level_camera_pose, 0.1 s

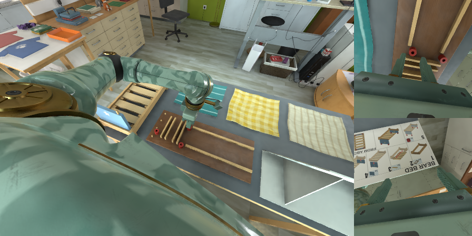R 605 159 20, 10 94 -32, 93 -20 -31, 110. L 59 470 294, -2 100 -1, -39 -1 -92, 34. Base. Head 37 56. Camera 544, 0 83 56, 100 0 0
R651540255510594468593480469110 L515618324498600499461499408034 B500500500 E500500

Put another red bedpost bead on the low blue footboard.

L515622324499600499461499408034
